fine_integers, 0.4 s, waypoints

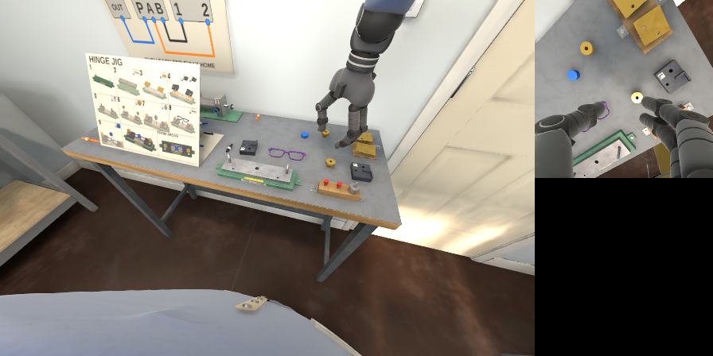R 623 17 115, 4 6 -100, -56 -83 -7, 57, tips 0 -42 177, 15 38 178, -15 38 178. Base. Camera 128 27 426, 61 25 -75, 38 -93 0
62289,1686,11501,-29357,9010,-254,5739,0,-4225,17702,1517,3765,17825,-1517,3764,17836,0,0,0

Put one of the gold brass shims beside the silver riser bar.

66323,-3577,11491,-30512,5507,-120,3904,0,-3410,17558,1517,3239,17726,-1517,3200,17737,-19,12,5
